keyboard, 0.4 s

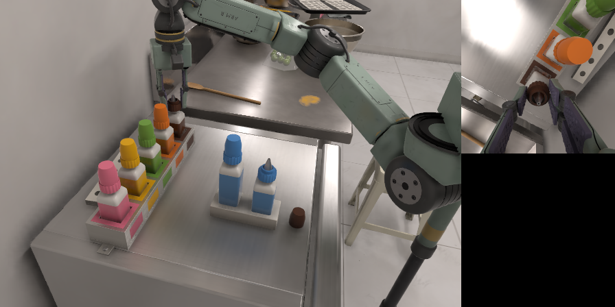R -121 398 761, 0 100 0, -95 0 -31, 34. Base. Camera 538, 3 58 81, 100 -5 0

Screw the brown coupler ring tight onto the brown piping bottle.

> e46 x7
